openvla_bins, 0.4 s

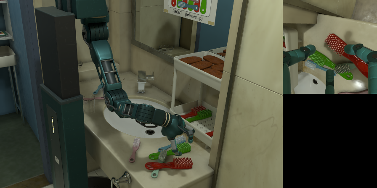R 163 210 1242, 36 73 58, -90 43 2, 65, tips 0 -41 152, 35 20 152, -35 20 152. Base. Camera 855, 3 -90 -43

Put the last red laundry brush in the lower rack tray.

120 136 112 124 139 137 112 128 128 128 128 128 128 128 128 128 128 128 128
